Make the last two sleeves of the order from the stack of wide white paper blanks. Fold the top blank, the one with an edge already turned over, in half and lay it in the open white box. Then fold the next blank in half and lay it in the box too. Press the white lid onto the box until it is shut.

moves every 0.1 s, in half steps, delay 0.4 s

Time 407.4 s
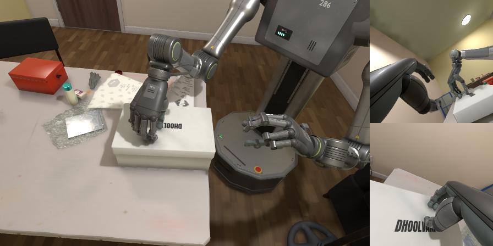C548 R485628357502600499463500407028t518533648i525580649m505580649r485580645l467582630e526621442 L551610340406534504534594501060t518483648i528405649m508406649r488452579l474453571e675659366

R501476506t499500500
Rt499501500
Rt499502500
hold
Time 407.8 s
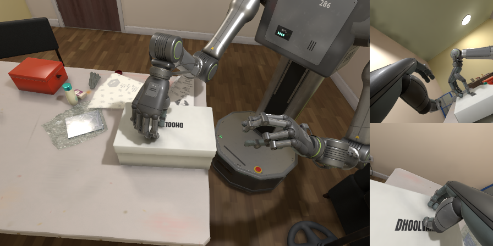C548 R486628359502600499463500407032t519530648i525579649m505580649r485580645l467582630e527622443 L551610340406534504534594501060t518483648i528405649m508406649r488452579l474453571e675659366

hold
hold
hold
R498498503
hold
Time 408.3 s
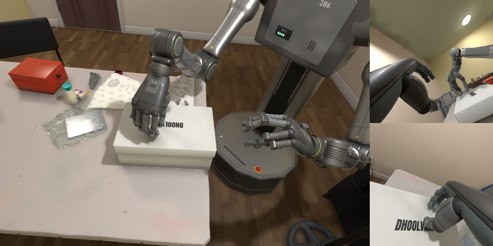C548 R486626359502600499463500407030t518532648i525580649m505580649r485580645l467582630e526621443 L551610340406534504534594501060t518483648i528405649m508406649r488452579l474453571e675659366

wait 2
R501478506t500498500i500502500m500501500r500502500l500502500
R500458510t500495500i500505500m500505500r500505500l500506500
R500438514t500491500i500509500m500508500r500508500l500509500
R500428522t500489500i500510500m500511500r500510500l500510500
R499428538t500489500i500511500m500511500r500511500l500510500
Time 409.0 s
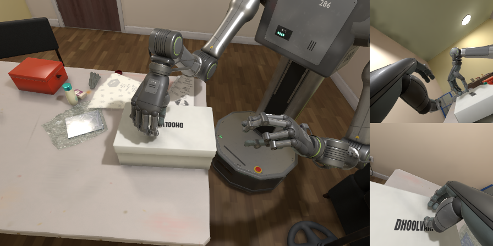C548 R486626359502600499463500407030t518532648i525580649m505580649r485580645l467582630e526621443 L551610340406534504534594501060t518483648i528405649m508406649r488452579l474453571e675659366

R495436557t500489500i500511500m500511500r500511500l500510500
R491450578t500491500i500508500m500508500r500508500l501506500
R488464596i500505500l500505500
R487472605
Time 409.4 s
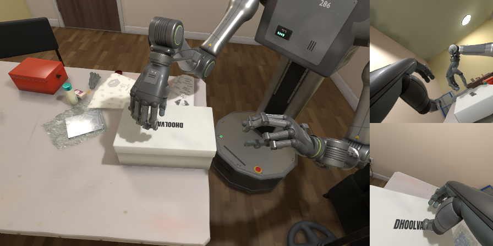C548 R486617361502600499463500407046t518524648i525588649m505588649r485588645l467591630e523617442 L551610340406534504534594501060t518483648i528405649m508406649r488452579l474453571e675659366

R486474606r500501500
R486476606
R487478605
R488480593
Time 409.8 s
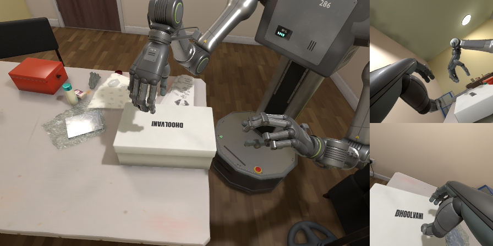C548 R484608372502600499463499407069t517512648i525599649m505599649r485599645l468601630e516616448 L551610340406534504534594501060t518483648i528405649m508406649r488452579l474453571e675659366

R490484575
R493490546
R497494522
R500498507
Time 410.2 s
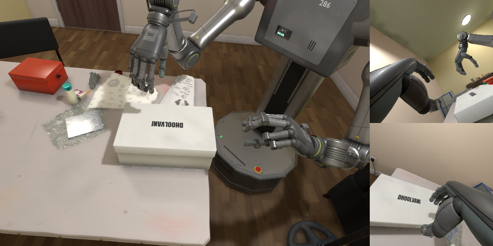C548 R482603390502600498463499407070t517511648i525599649m505599649r485600645l467603630e507617461 L551610340406534504534594501060t518483648i528405649m508406649r488452579l474453571e675659366

hold
hold
hold
hold
